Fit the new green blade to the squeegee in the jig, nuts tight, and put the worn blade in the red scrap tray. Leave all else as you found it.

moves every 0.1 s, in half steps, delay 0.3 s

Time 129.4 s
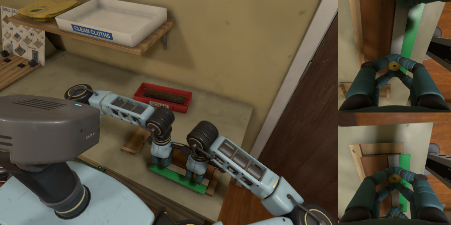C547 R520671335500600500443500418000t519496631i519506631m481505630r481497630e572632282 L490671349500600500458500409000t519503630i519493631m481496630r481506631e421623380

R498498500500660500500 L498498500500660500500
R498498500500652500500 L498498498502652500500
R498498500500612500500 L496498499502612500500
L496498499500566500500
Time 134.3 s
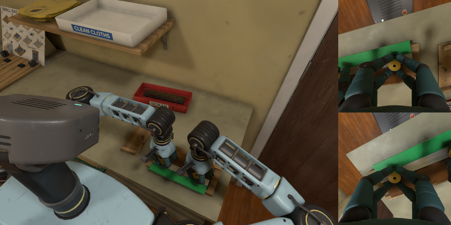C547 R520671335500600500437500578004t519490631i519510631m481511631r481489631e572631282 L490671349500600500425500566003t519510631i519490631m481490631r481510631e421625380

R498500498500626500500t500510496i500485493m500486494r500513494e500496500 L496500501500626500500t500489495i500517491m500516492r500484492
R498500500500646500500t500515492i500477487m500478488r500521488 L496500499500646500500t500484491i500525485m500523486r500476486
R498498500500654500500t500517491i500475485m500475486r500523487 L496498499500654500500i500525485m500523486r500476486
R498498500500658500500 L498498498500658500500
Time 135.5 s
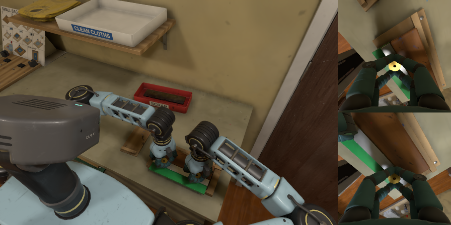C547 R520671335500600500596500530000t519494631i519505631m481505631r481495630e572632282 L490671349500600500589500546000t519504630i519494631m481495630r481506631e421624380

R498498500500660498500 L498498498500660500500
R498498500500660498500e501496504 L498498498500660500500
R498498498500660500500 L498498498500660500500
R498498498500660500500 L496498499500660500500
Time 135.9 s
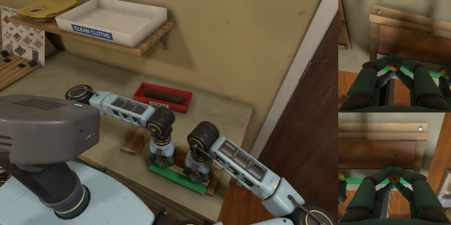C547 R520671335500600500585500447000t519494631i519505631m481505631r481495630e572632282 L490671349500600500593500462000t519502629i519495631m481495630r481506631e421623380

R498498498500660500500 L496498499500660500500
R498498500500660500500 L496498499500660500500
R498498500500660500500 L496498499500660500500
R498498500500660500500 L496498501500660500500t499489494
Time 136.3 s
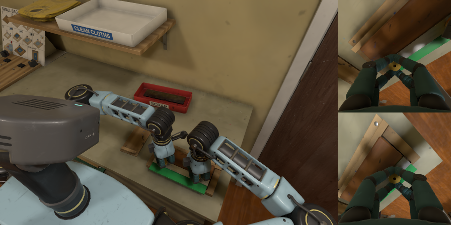C547 R520671335500600500515500401000t519495631i519505631m481505631r481495630e572631282 L490671349500600500531500405000t519502629i519494631m481495630r481506631e421623380

R498498498500658500500 L498500500500660500500
R498498498500658500500e500496500 L498500500500660500500
R498498498498660500500 L498498500500658500500
R498498498498660500500 L498498500500658500500
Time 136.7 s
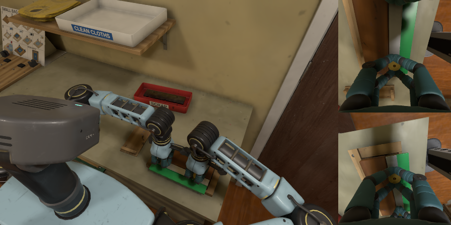C547 R520671335500600500434500424000t519495631i519505631m481505631r481495630e572632282 L490671349500600500448500414000t519501628i519494632m481495630r481506631e421623380

R498498500498652500500 L498498498500652500500
R498498498500612500500 L498498498500612500500
R498498498500566500500 L498500498502566500500
Li500526484
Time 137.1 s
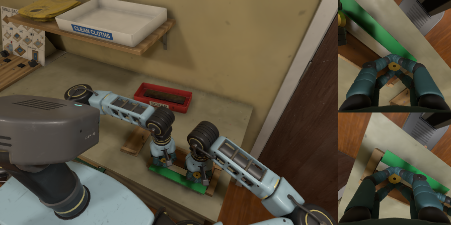C547 R520671335500600500400500500000t519495631i519505631m481505631r481495630e572632282 L490671349500600499401500483000t519501628i519494632m481495630r481506631e421623380

Rt500512495i500482491m500483491r500516492 Lt500494498i500519490m500516492r500483491
hold
Rt500512494i500482490
R498498498500498500500i500482490 L498498498500498500500i500518490m500516492
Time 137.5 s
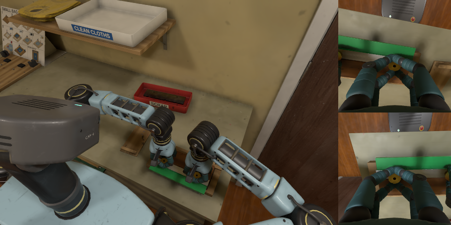C547 R520671335499600500412500547000t519495631i519505631m481505631r481495630e572632282 L490671349500600500405500531000t519501628i519494632m481495630r481506631e421623380

R498498498500490498500t500507496i500488493m500489494r500510494 L498498498500490500500t499498498i500513492m500510494r500489494
R498498498500474498500t500498499i500500498m500500498r500499499 L498498498500474500500t499507501i500501497m500499498r500500498
R498498498500434500500t500492500i500508499m500508500r500492500 L498500498500434500500t499512502i500493499m500491500r500508500
R498498498500390500500t500492500i500509500m500508500r500491501 L496498499500392500500t500513503i500490501m500491501
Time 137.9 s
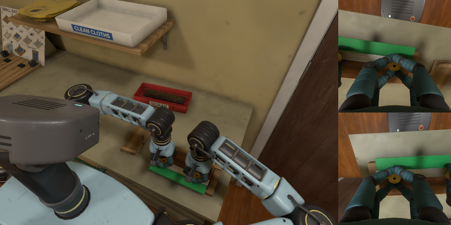C547 R520671335499600500412499548000t519495631i519505632m481506631r481495631e572632282 L490671349500600500405500532000t519501629i519494632m481495631r481506631e421623380

R498498498500358500500m500507500 L496498499500358498500t500510502i500489501r500507501
R498500500500342500500m500504500 L498498500500344498500t500503501i500495501
R498500500500338500500e500496502 L498500500500336498500i500499500
R498500500500336500500 L498500500500334498500t500499500
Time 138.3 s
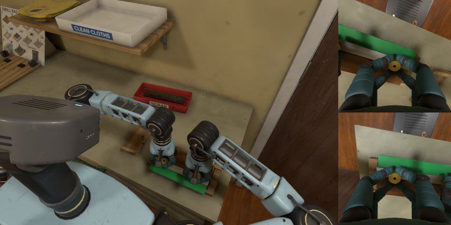C547 R520671335500600500402500521006t519488631i519511631m481511631r481489631e572632282 L490671349500600500400500504006t518512631i519490631m481489630r481511631e421623380

R498498498502334500500 L498500498500334500500
R498498498502334500500 L498500498500334500500
R498498498500334500500 L498498498500334498500
R498498498500334500500 L498498498500334498500
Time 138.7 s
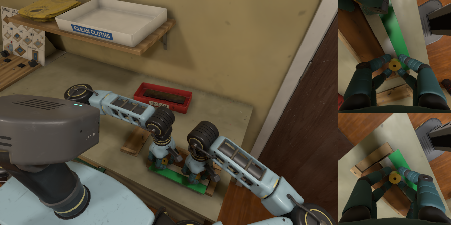C547 R520671335500600499420499440013t519486631i519515631m481515631r481485631e572632282 L490671349500600500431500427014t518515632i519485631m481486631r481515631e421623380

R498498500500334500500 L496498501500334498500
R498498498500334500500 L496500501500334498500
R498500498502334500500e502492498 L498500498500334500500e500510498
R498500498502334500500 L498500498500334500500
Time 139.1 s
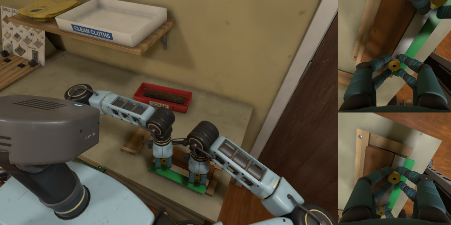C547 R520671335500600500497500400013t519486631i519515631m481515631r481485631e572632282 L490671349500600500514500401013t518515632i519485631m481486631r481515631e421623380

R498500498500334500500 L498498498500334500500
R498498498500334500500 L498498498500334500500
R498498500500334500500 L498498498500334498500
R498498500500334500500 L498498498500334498500
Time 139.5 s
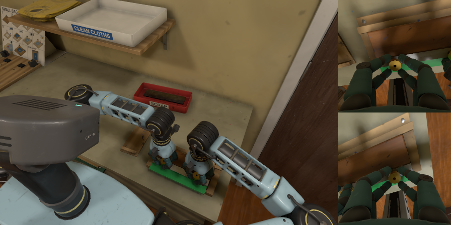C547 R520671335500600500576500435013t519486631i519515631m481515631r481485631e572631282 L490671349500600500586500449013t518515632i519485631m481486631r481515631e421623380

R498498498500334500500 L498498500500334500500
R498500498500334500500 L498500500500334500500
R498500498500334500500 L498500500500334500500
R498500500500334500500 L498500498500334500500
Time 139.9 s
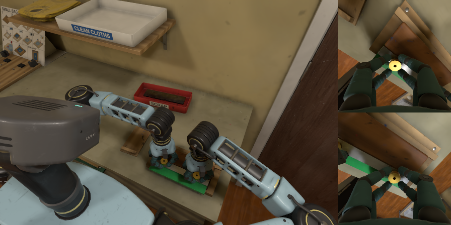C547 R520671335500600500598500519013t519486631i519515631m481515631r481485631e572631282 L490671349500600500594500535013t518515632i519485631m481486631r481515631e421624380

R498498500500334500500e500496500 L498498498500334500500
R498498500500334500500 L498498498500334500500
R498498498500334500500 L498498498500334498500e498508500
R498500498500342500500 L498500498500342498500
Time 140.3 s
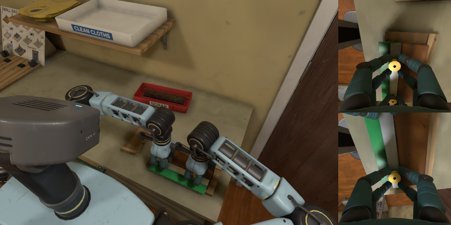C547 R520671335500600500547500588013t519486631i519515631m481515631r481485631e572632282 L490671349500600500531500595013t518515632i519485631m481486631r481515631e421624380

R498498498500384500500 L498500498500384498500
R498498500500432500500 L498500500500432500500
hold
hold
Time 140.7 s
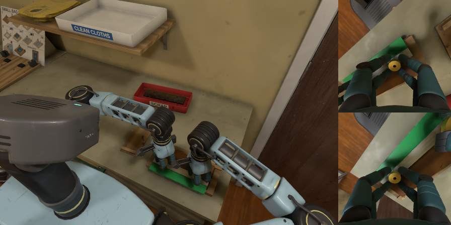C547 R520671335500600500461500592013t519486631i519515631m481515631r481485631e572631282 L490671349500600500446500584013t518515632i519485631m481486631r481515631e421624380

hold
hold
R498498498500502500500t500504500i500495500m500495500r500506500 L498498498500502500500t500494500i500506500m500505500r500495500
R498498498500504500500 L498498498500504500500
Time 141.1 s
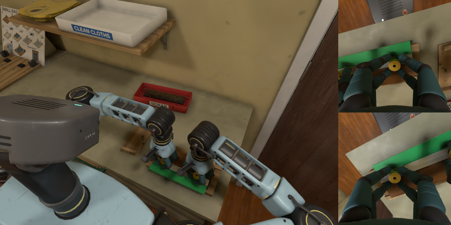C547 R520671335499600500436500577013t519486631i519515631m481515631r481485631e572631282 L490671349500600500423500564013t518515632i519485631m481486631r481515631e421625380

R498500498500510500500t500504500i500495500r500506500 L498498498500510500500t500494500m500505500r500495500
R498500498500518500500t500504500i500495500m500495500r500506500 L498500498500518500500t500494500i500506500m500505500r500495500
R498500498500538500500t500504500i500495500m500495500r500506500 L498500498500538500500t500495500i500506500m500505500r500495500
R498498498500564498500t500505500i500494500m500495500 L498500498500564500500t500498499i500503499
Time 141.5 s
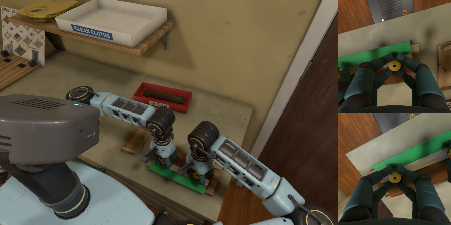C547 R520671335499600500436500577006t519489631i519511631m481511631r481490631e572631282 L490671349500600500424500565004t518510632i519490631m481489631r481511631e421625380

R498498498500598498500t500501500i500498499m500499500r500503499 L498500498500598500500t500494496i500509495m500509495r500491495
R498498498500626500500t500507497i500488494m500489495r500512494e500496500 L498500498500626500500t500486493i500519489m500519490r500481490
R498500500500644500500t500513493i500480489m500480489r500521488 L496500499500646500500t500482491i500525486m500523486r500475486
R498498500500654500500t500516492i500476486m500475486r500525485 L496498499500654500500r500476486
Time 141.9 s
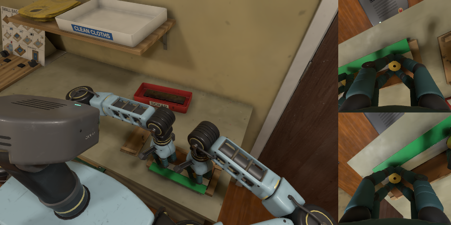C547 R520671335500600500455500590000t519493631i519507632m481508632r481494632e572631282 L490671349500600500441500581000t518506632i519493632m481493631r481508632e421625380

R498498500500658500500 L496498499500658500500
R498498498500660500500m500476486 L498498498500660500500m500520488r500478487
R498498498500660500500 L496498499500660500500
R498498498500660498500 L496498499500660500500
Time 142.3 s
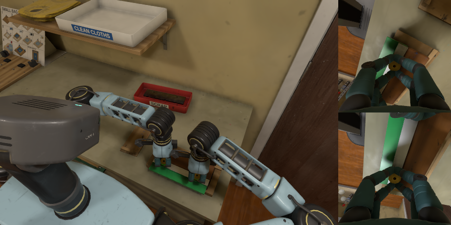C547 R520671335499600500529500596000t519494630i519505631m481506631r481496631e572631282 L490671349500600500513500599000t519504630i519494631m481497629r481505630e421624380

R498498498500660498500e500496502 L498498500502660500500
R498498498500660498500 L498498500502660500500t500487493
R498498498500660500500 L498498500502660500500
R498498498500660500500 L498498500500660500500i500524485
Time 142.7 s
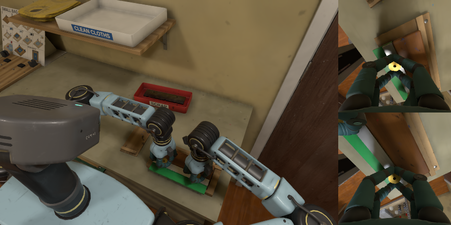C547 R520671335500600500592500540000t519494630i519505630m481506631r481496631e572632282 L490671349499600500584501555000t519501630i519495631m481498629r481505631e421624380

R498498498500660500500 L498498500500660500500
R498498500500660498500 L496498499500660500500
R498498500500660498500 L496498499500660500500
R498498500500660498500 L496498499500660500500
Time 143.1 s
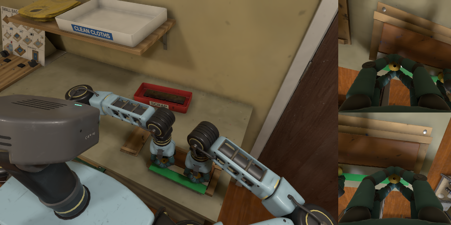C547 R520671335500600500590500456000t519494630i519505630m481506631r481496631e572631282 L490671349500600500596500472000t519501629i519494632m481498629r481506631e421623380

R498498498500660500500e498498502 L498498498500660500500
R498498498500660500500 L498500498500660500500r500475485
R498498498500660500500 L498500498500660500500
R498498498500660500500 L498500498500660500500
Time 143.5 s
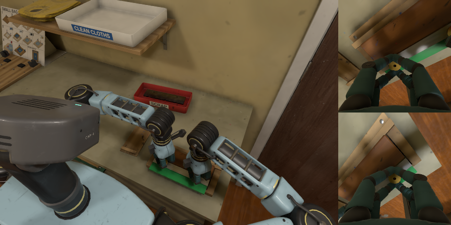C547 R520671335500600500525500403000t519494630i519505631m481506631r481496631e572632282 L490671349500600500541500409000t520501629i519493632m481498629r481507632e421623380

R498498498500660500500 L498500498500658500500
R498498498500660500500 L498500500500658500500
R498498500498660500500t499515492e500496502 L498500500500660500500
R500498500498660500500t499511495i500484492m500482491r500516491 L498500500500660500500
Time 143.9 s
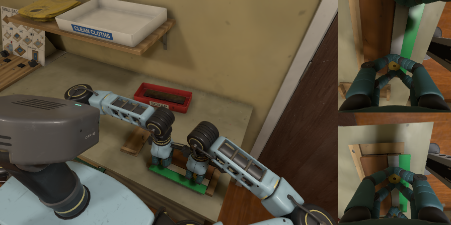C547 R520671335500600500443500418000t519494630i519505630m481507631r481496631e572632282 L490671349500600500458500409000t520501629i519491632m481498629r481508632e421623380

R500498500498660500500 L498500498500660500500
R498498498500652498500 L498500498500652500500
R498498498500612498500t500510495i500483490m500480489r500519489 L498498498500612500500t499490495i500525486m500517490r500477487
R498498498500566500500t500512494m500480489 L498498498500566500500t499489494i500526485m500517490r500476486
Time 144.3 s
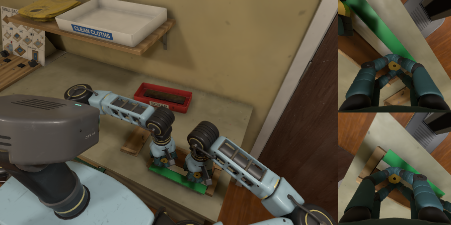C547 R520671335499600500401499489000t519494631i519505631m481507631r481497631e572632282 L490671349500600499404500472000t520500629i519491632m481498629r481508632e420623380

Rt500513493i500482489m500478487r500518489 Lt499490494m500516490
Rt500515492i500480487m500475485r500520487 Li500526485m500515491r500476486
L496498499502504500500t499491495
Lt499490494i500528483m500516490r500474484
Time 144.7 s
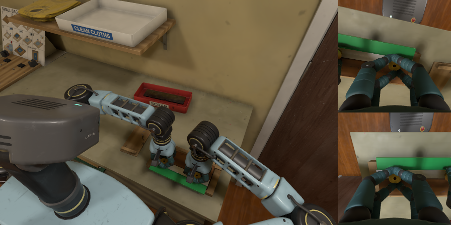C547 R520671335500600500411500546000t519494631i519502630m481508632r481499630e572632282 L490671349500600499404500530000t520499629i519491633m481501628r481508632e420623380

Ri500479487 Lr500473484
R496500501500498498500i500479487m500474485 L498500498500500500500
R496500501500490498500t499511495i500486492m500481490r500513492 L498500498500490500500t499496497i500521488m500509494r500480488
R496500501500476500500t499500498i500500498m500495496r500498498 L498500498500476500500t499507501i500507495m500496500r500494495
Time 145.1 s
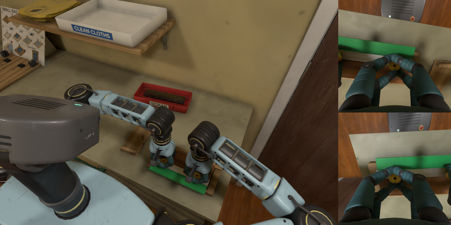C547 R520671335499600500412499548000t519493631i519503630m481508632r481499630e572632282 L490671349500600500405500532000t520499628i519490633m481501628r481509633e421622380

R498498500500438500500t500493500i500510501m500505499r500488501 L498500498500438500500t499514503i500496498m500486503r500504498
R498498498500400500500i500511501m500506500r500488502 L498498498500400500500t499513503i500495499m500486504r500505499
R500498498500370500500t500495501r500490502 L498498498500370500500t499509502m500487504
R498500498500356500500i500507501 L498498498500356498500m500490502
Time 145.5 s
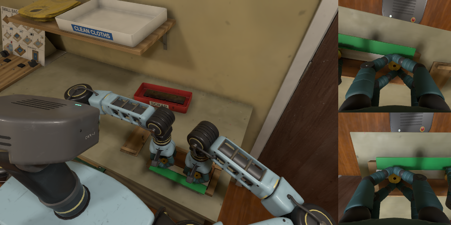C547 R520671335500600499409500541000t519492630i519504630m481509631r481496629e572632282 L490671349500600500403500525000t519503628i519491632m481499627r481510632e421622380

R498500498500350500500i500503500r500498500 L498500498500350498500m500496501r500501500
R496498499500348500500i500501500m500501500e500496502 L498500500500348498500m500499500
R498498498500348500500 L498500500500348500500e500506500
R498498500502348500500i500499500 L498498500500348500500
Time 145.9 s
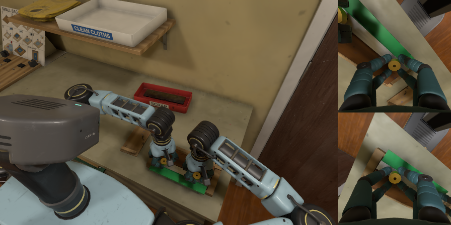C547 R520671335500600499403500475013t519486631i519515631m481514631r481486631e572632282 L490671349500600500409500459012t518514631i519486631m481485631r481515631e421622380

R498500500502348500500 L498498498500348500500m500501500
R498498500502348500500 L498498498500348498500
R498498498500348500500e500494500 L496500499500348498500
R498498498500348500500 L496500499500348498500
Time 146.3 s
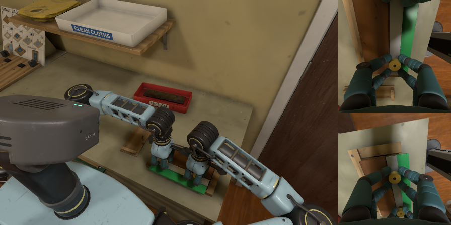C547 R520671335500600500452500412013t519486631i519515631m481515631r481486631e572632282 L490671349500600500468500405012t518514631i519486631m481485631r481515631e421623380

R498498498500348500500 L498500498500348500500
R498500498500356500500 L498500498500354500500
R498500498500392500500 L498498498500392500500
L498498500
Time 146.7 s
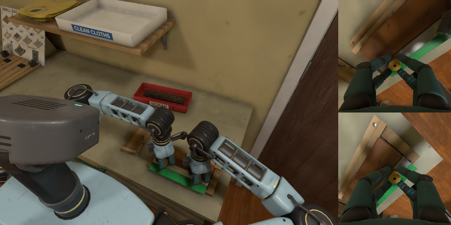C547 R520671335500600500532500405012t519486631i519514631m481515631r481486631e572632282 L490671349500600500547500412012t518514631i519486631m481485631r481515631e420623380

hold
hold
hold
hold
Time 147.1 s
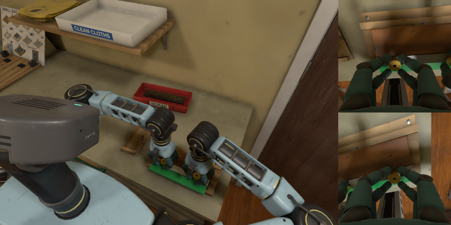C547 R520671335500600500577500436012t519486631i519514631m481515631r481486631e572632282 L490671349500600500587500450012t518514631i519486631m481485631r481515631e421623380

R498498500500502500500t500505500i500495500m500494500r500505500 L498500498500502500500t500495500i500505500m500505500r500495500
R498498500500504500500 L498500498500504500500
R498498498500510500500t500506500i500495500m500494500r500505500 L498500498500510500500t500495500i500505500m500505500r500495500
R498498498500518500500t500506500i500495500m500494500r500505500 L498498498500518500500t500495500i500506500m500505500r500495500
R498498498500538500500t500505500i500495500m500494500r500505500 L498498498500538500500t500495500i500506500m500505500r500495500
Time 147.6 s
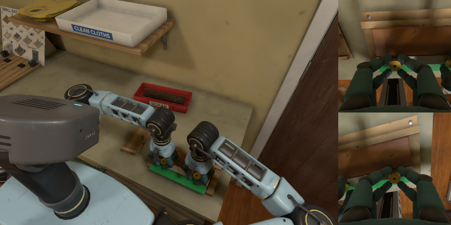C547 R520671335500600500578500437008t519488631i519512631m481512631r481488631e572632282 L490671349500600500587500451008t518512631i519488631m481487631r481513631e421623380

R498500500500564500500t500501499i500499499m500497499r500501499 L498498498500564500500m500505500r500495500
R498500500500598498500t500506497i500491496m500490495r500509496 L496500499500598500500t500495498i500508497m500508497r500493497
R498500500500628498500t500511495i500484493m500484492r500515493 L496500499500628500500t500491496i500514493m500513494r500487494
R498498498500650498500t500515493i500479489m500478488r500521489 L498500500500648500500t500488494i500520489m500518490r500481490
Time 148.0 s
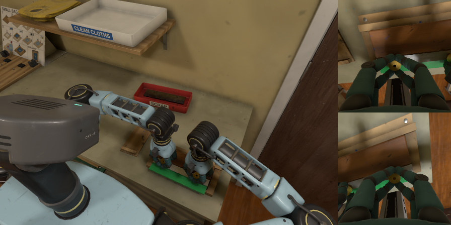C547 R520671335500600500569500428000t519494632i519508632m481507632r481492632e572632282 L490671349500600500581500441000t518507632i519493632m481493631r481507631e421623380

R498498500500660500500t500516492i500478488m500476486r500521488e500498500 L498498498500660500500t500488494i500521489m500518490r500480490
R498498500500662500500t500516491i500478486m500475485r500521487 L498498498500664500500t500488493i500523487m500519489r500479488
R498498500500664500500 L498498498500664500500t499486492i500525485m500519488r500479487
R498498498500664498500i500480488r500518489 L498498498500664500500t499490495i500521488m500517490r500480489
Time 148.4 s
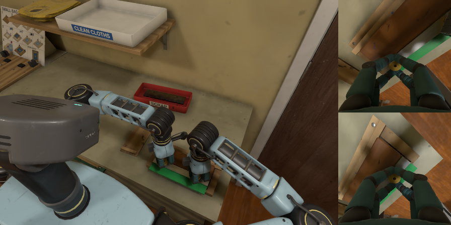C547 R520671335500600500510500400000t519495631i519505631m481506631r481496630e572632282 L490671349500600500527500404000t519504630i519493632m481496631r481506631e421623380

R498498498500664498500t499513494i500483490m500479488r500515492 L498500498500664500500t499492496i500520489m500515492r500482490
R498500498500664500500t499515492i500481488m500476486r500517490e498496502 L496500499500664500500
R496500499500664500500i500479488m500474485 L494500499500664500500t499492496i500524487m500516491r500479488
R494498499500666500500t500517491i500480488r500516490 L494500499500666500500t499491495i500527485m500517490r500475486
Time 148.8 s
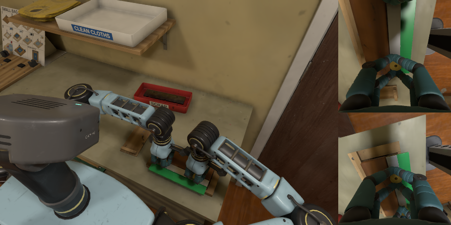C547 R520671335500600500429500429000t519495630i519503630m481507632r481499628e572632282 L491671349500600500443500418000t520501629i519493632m481498630r481507632e421622380

R496498501500658500500 L496498501500658500500t499489494i500526484m500518488r500474484
R498498502500616500500m500473484 L498500500500616500500t499491495m500517489r500473484
R498498502500568500500 L498498498500568500500i500527484
Li500528483
